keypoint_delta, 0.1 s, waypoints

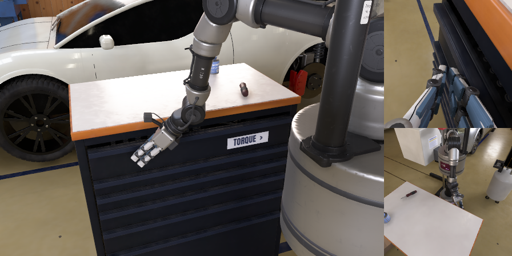R -179 597 969, -68 72 14, 19 0 98, 14. Camera 1481, -1 45 89, 100 2 0

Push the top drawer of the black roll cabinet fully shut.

R498500504501500503499500494
